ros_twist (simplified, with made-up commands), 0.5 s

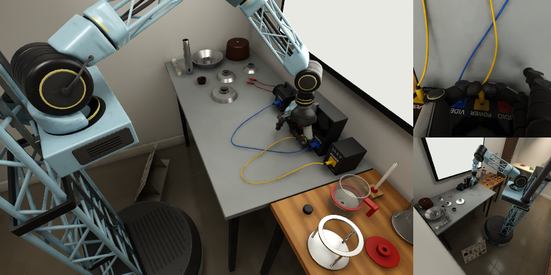R 749 -213 845, 1 -9 -100, 26 96 -8, 0, tips 0 -13 158, 30 96 176, 0 9 160, -30 96 176. Base. Camera 119 -599 1562, 33 61 -72, 84 -54 -6

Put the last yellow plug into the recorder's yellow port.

twist: {linear: {x: 0.022, y: -0.006, z: -0.010}, angular: {x: 0.00, y: -0.02, z: 0.02}}
gripper: {position: 0.000}
thumb: {thumb_x: 0.000, thumb_y: -0.014, thumb_z: 0.009}
index: {index_x: 0.000, index_y: 0.033, index_z: -0.019}
middle: {middle_x: 0.000, middle_y: 0.018, middle_z: 0.013}
ring: {ring_x: 0.000, ring_y: 0.033, ring_z: -0.018}
cmd_vel: {linear: {x: 0.000, y: 0.000}, angular: {z: 0.000}}
